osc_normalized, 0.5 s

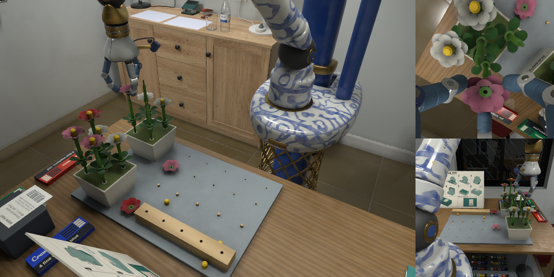R 438 -353 1028, -1 0 -100, 99 13 -1, 45, tips 0 -30 146, 26 16 146, -28 16 147. Base. Camera 968 263 1426, -67 -44 -60, -54 84 -1

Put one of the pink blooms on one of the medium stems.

[0.012, -0.013, -0.030, 0.000, 0.000, 0.000, 0.57, 0.000, 0.000, 0.000, 0.000, 0.000, 0.000, 0.000, 0.000, 0.000, 0.000, 0.000, 0.000]
